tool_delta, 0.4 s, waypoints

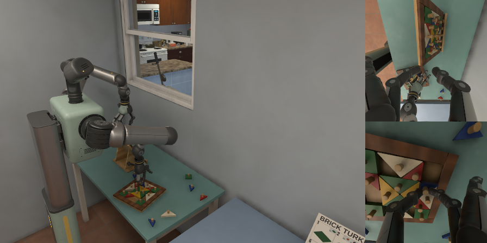R -251 1037 1391, 4 100 7, 31 -8 95, 10, tips 0 -16 145, 23 93 137, 0 12 147, -23 93 137. L -372 747 1627, 0 100 -1, 80 0 60, 23, tips 0 22 145, 23 -103 129, 0 -19 146, -23 -101 131. Base. Camera 1091, 0 41 91, 100 -1 0

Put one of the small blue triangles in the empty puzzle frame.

R500499508500500500490t500503499i500504497m500495498r500504497 L500500500500500500501t500500500i500500499m500500500r500498499 B500500500
